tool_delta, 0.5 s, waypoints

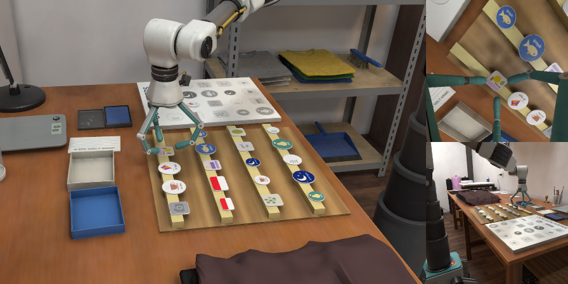R -83 620 1000, 0 100 0, 45 0 -89, 48, tips 0 -30 168, 26 15 167, -26 15 167. Base. Camera 636, 3 50 87, 100 -6 0

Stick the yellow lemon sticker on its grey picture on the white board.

R499500515500500500501t500500500i500500500m500500500 B500500500
